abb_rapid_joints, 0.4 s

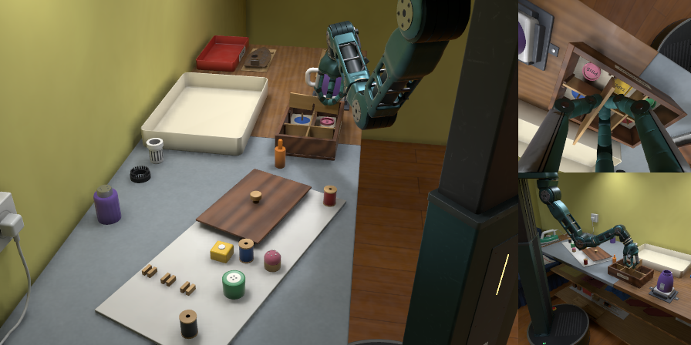R joints 21 28 91 -12 -77 -154, 567 -198 907, 13 5 -99, -69 72 -5, 1, tips 0 -13 152, 6 4 150, -6 4 152. Torso joints 685. Base. Camera -584 822 1616, 70 -47 -53, -56 -83 -1
MoveAbsJ [21.2,28.3,90.7,-12.0,-77.0,-154.1], vmax, fine, tool0;
g_MoveTo 1.2;
Set_thumb [0.0,-12.6,152.1];
Set_index [6.1,3.5,150.0];
Set_middle [-6.1,3.5,151.9];
Set_torso [685.0];
Set_base [0.0,0.0,0.0];

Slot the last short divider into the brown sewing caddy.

MoveAbsJ [19.1,29.5,88.0,-16.6,-77.3,-154.2], vmax, fine, tool0;
g_MoveTo 0.0;
Set_thumb [0.0,2.3,144.1];
Set_index [-8.0,-4.5,140.0];
Set_middle [10.9,-6.5,138.9];
